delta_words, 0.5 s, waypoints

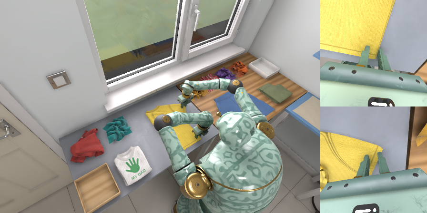R 230 1031 812, 0 100 -1, 83 1 55, 22. L 308 1033 558, 0 100 0, 83 0 56, 22. Base. Camera 1049, 4 79 61, 100 -5 0

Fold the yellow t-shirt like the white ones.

R down 4 L down 3 B500500500
